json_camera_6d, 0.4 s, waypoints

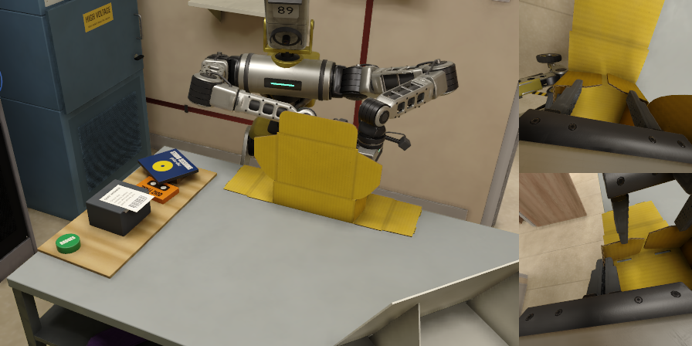R 274 -4 1632, 71 70 9, -40 49 -77, 2. L 279 29 1550, -2 85 52, -41 47 -78, 73. Camera 933, 1 -84 -54
{"right": {"position": [0.274, -0.004, 1.632], "rotation": [0.585, -0.515, -0.627, -0.395, 0.494, -0.775], "gripper": 0.002}, "left": {"position": [0.279, 0.029, 1.550], "rotation": [0.913, 0.225, -0.339, -0.407, 0.470, -0.784], "gripper": 0.073}}

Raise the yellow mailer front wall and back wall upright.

{"right": {"position": [0.272, -0.002, 1.631], "rotation": [0.587, -0.507, -0.631, -0.411, 0.485, -0.772], "gripper": 0.030}, "left": {"position": [0.281, 0.037, 1.556], "rotation": [0.913, 0.226, -0.340, -0.408, 0.485, -0.774], "gripper": 0.074}}
